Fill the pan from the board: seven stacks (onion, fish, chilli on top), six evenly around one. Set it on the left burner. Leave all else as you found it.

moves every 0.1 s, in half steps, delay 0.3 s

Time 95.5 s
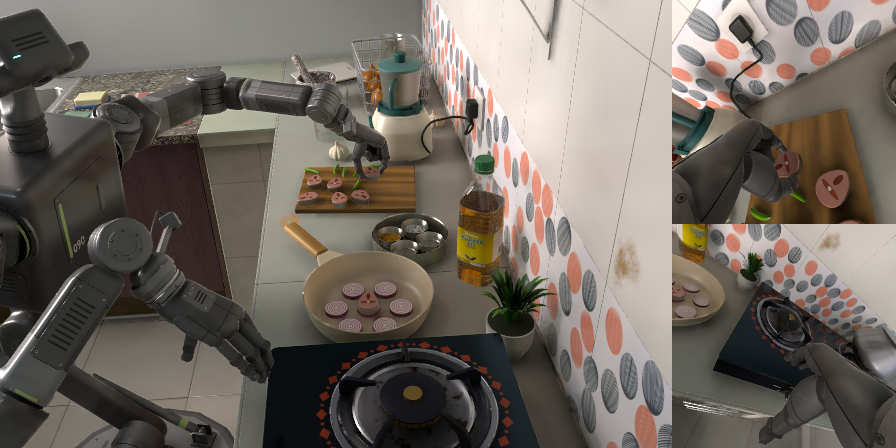C532 R452660419500600500598500480096t515488623i521606624m504606625r487607622l472604602e384648369 L510690608500600500407500462021t515478624i515429625m507457571r490459563l479460556e413640627

L491474438500514500500e509492497
L488470410500518500500
L486474398500520500500
L484482389500520500500
L486486392500520500500
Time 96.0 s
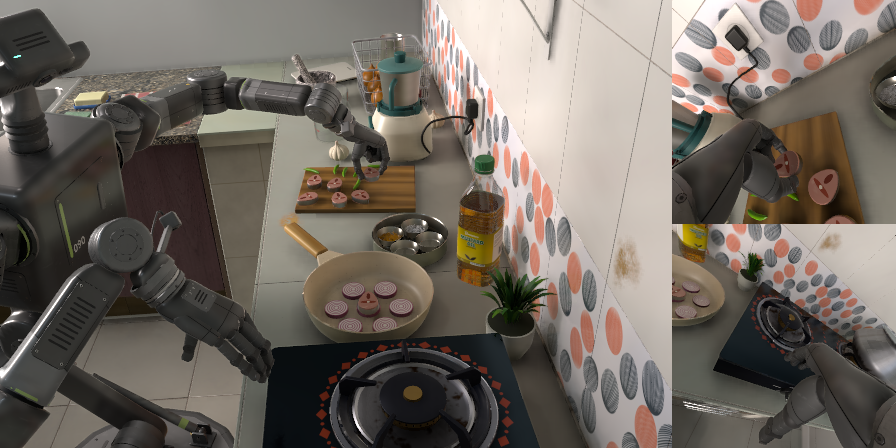C532 R452660419500600500598500480096t515488623i521606624m504606625r487607622l472604602e385648369 L509688602500600500406500467021t515478624i515429625m507457571r490459563l479460556e414639627

L484490389500520500500
L484492389500520500500
L484494389498520499500
L484496389498520499500
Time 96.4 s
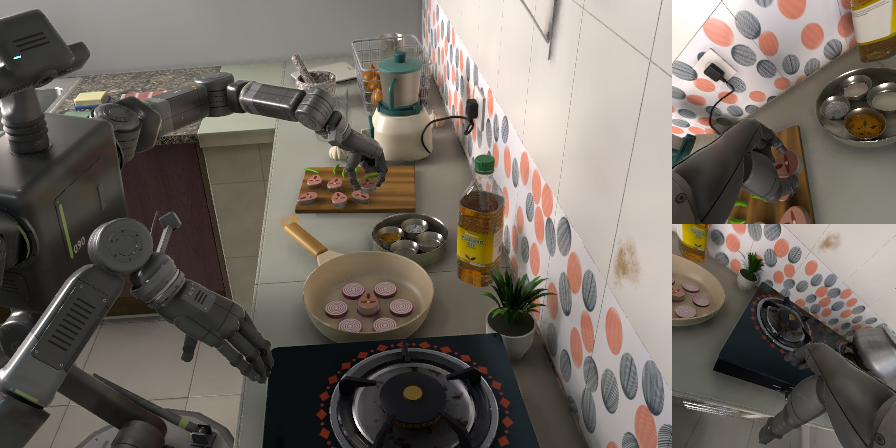C532 R452660419500600500598500480096t515488623i521606624m504606625r487607622l472604602e385648369 L507685583500600500402500478021t515478624i515429625m507457571r490459563l479460556e419641624

L486496392500520500500e551512456
L484496389500520500500
L484496391500520500500
L484498389499520502500
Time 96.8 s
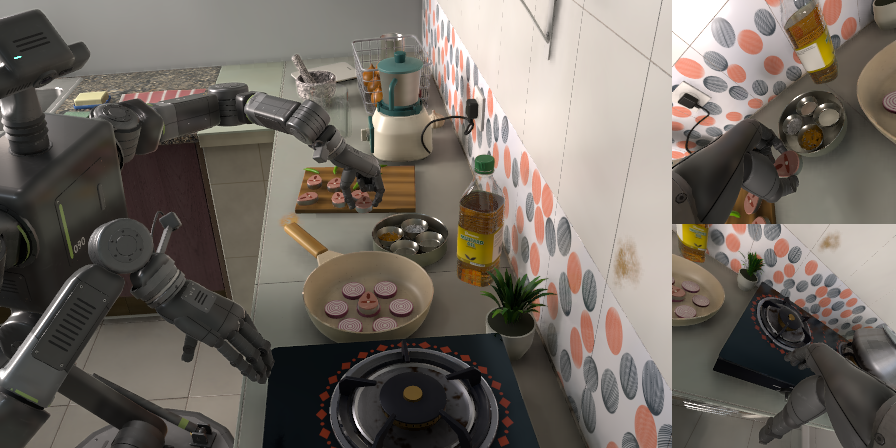C532 R452660419500600500598500480096t515488623i521606624m504606625r487607622l472604602e385648369 L504684558500600500400500495021t515478624i515429625m507457571r490459563l479460556e428646617

L484496389500520500500
L484494389498518499500
L484496391498518499500t502497500i500502500m500500499r500500499e544508431
L486500392500520500500e544504426
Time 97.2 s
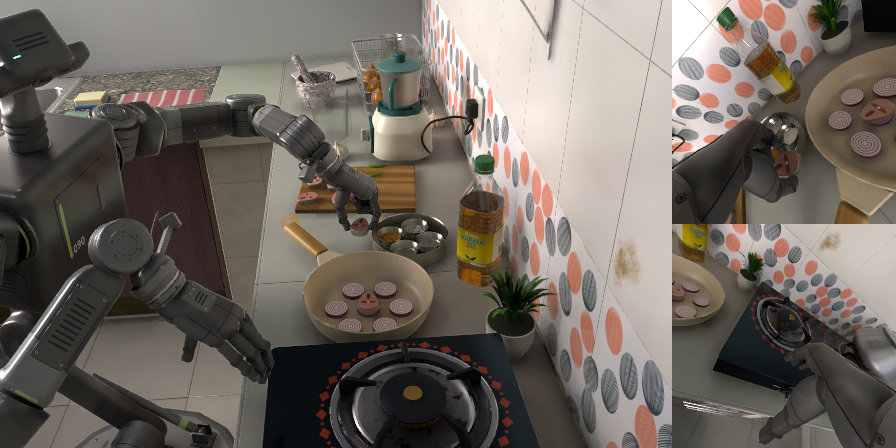C532 R452660419500600500598500480096t515488623i521606624m504606625r487607622l472604602e385648369 L501683538500600500400500507021t515478624i515429625m507457571r490459563l479460556e439649606

L485502394500520500500
L484508391500520500500t500497499i500504499
L485516394498520499500
L486526398498518499500
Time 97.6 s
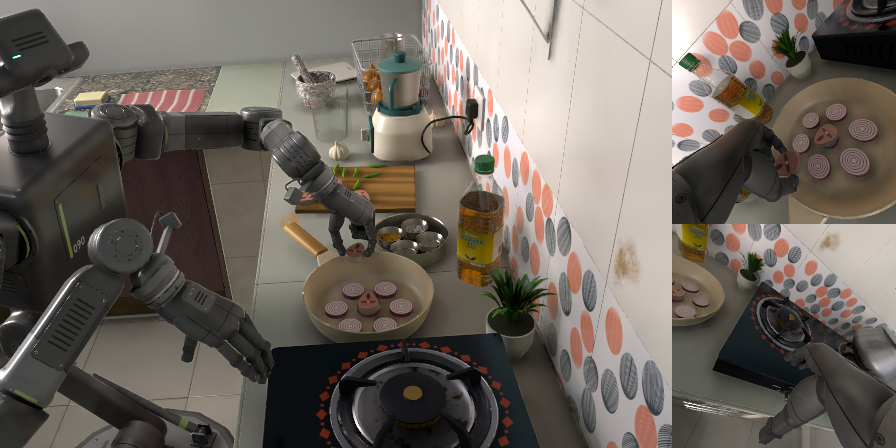C532 R452660419500600500598500480096t515488623i521606624m504606625r487607622l472604602e384648369 L498683512500600500403500523021t516478625i515429625m507457570r490459562l479460556e449651591

L487544413498516499500
L490554435501514498500e503522453
L492554466e498520476
L497536489498504499500
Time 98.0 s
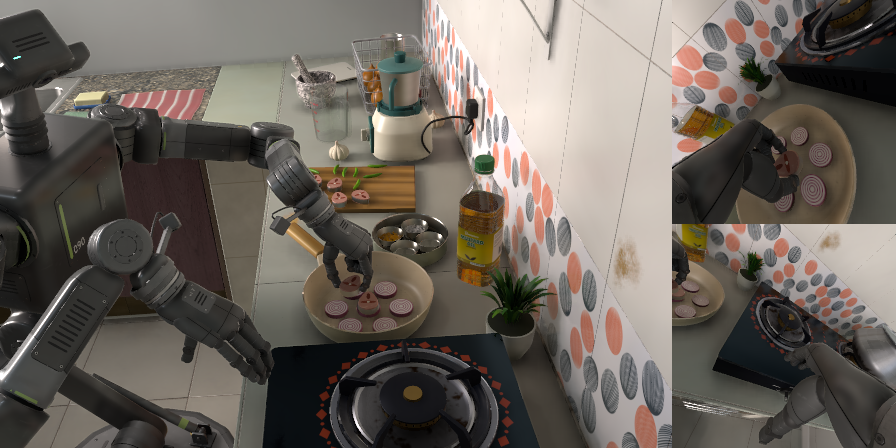C532 R452660419500600500598500480096t515488623i521606624m504606625r487607622l472604602e385648369 L495687489500600500407500536020t516478624i515430625m507457570r490459562l479460556e454654574

L499520502t499496500
L499506504
hold
hold
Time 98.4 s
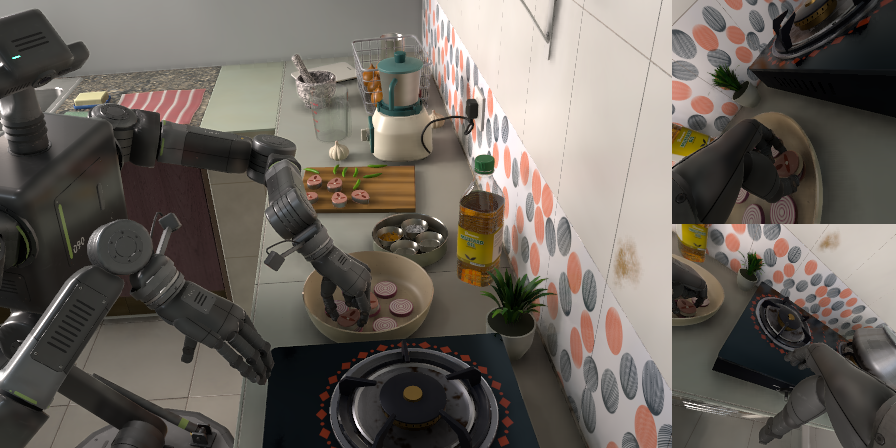C532 R452660419500600500598500480096t515488623i521606624m504606625r487607622l472604602e384648369 L494697480500600500409500542020t516478624i515430625m507457570r490459562l479460556e454658568

hold
hold
L499498504
L500498506
hold
